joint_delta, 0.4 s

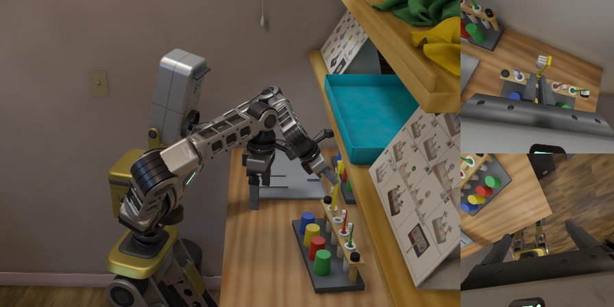R joints 152 33 -118 91 -41 102 -130, 368 -167 1230, 0 0 -100, 0 -100 0, 110. L joints 119 37 -103 107 -106 91 -88, 518 187 1098, 56 30 -77, 43 -90 -3, 8. Torso joints 388. Base. Camera 633 -1291 1932, -26 85 -46, 96 29 -1

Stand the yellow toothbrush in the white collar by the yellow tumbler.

L479493489508450462505497 B500500500
